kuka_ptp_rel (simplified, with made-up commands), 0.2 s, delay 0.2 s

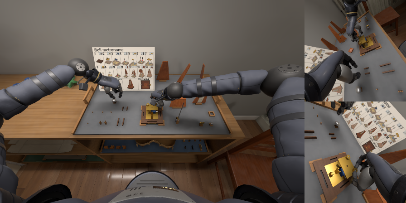R joints 94 30 -114 107 52 -45 63, 524 -26 900, -1 0 -100, 83 56 -1, 4, tips 18 33 106, 19 59 107, 6 45 63, -10 43 56, -22 42 50. L joints 74 56 -75 96 105 -63 -41, 534 203 967, 0 0 -100, -26 96 0, 7, tips 15 -31 124, 15 -63 125, 6 -44 74, -10 -40 66, -21 -39 60. Torso joints 702. Base. Head 0 50. Camera 128 0 1408, 64 0 -77, 0 -100 0

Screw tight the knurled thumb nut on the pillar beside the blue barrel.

R: PTP_REL {A1 -2.13, A2 -5.78, A3 2.66, A4 -2.70, A5 2.06, A6 -16.36, A7 18.70}
R: GRIP(0.0)
L: GRIP(6.8)
